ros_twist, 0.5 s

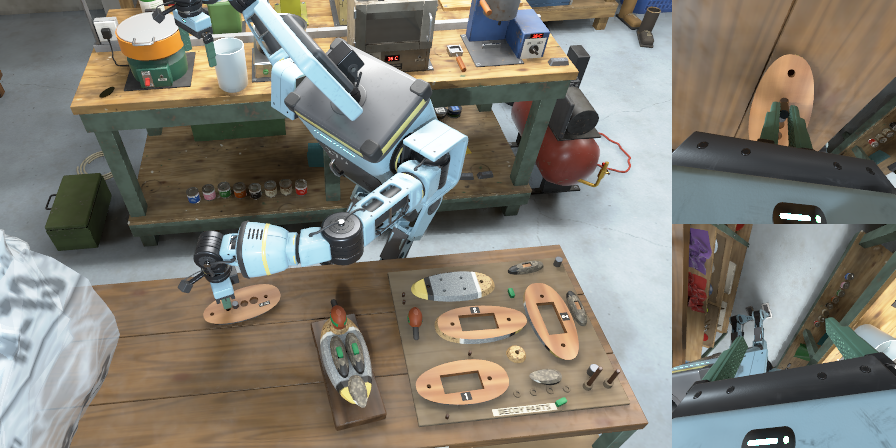R 308 -392 444, 0 0 -100, 0 -100 0, 110. L 633 68 53, 0 0 -100, -38 -92 0, 13. Base. Camera 965 854 1221, -46 -49 -74, -72 69 -1

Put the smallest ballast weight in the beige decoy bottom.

right_twist: {linear: {x: 0.000, y: 0.000, z: 0.000}, angular: {x: 0.00, y: 0.00, z: 0.00}}
right_gripper: {position: 0.110}
left_twist: {linear: {x: 0.000, y: 0.000, z: -0.018}, angular: {x: -0.01, y: -0.01, z: 0.02}}
left_gripper: {position: 0.008}
cmd_vel: {linear: {x: 0.000, y: 0.000}, angular: {z: 0.000}}
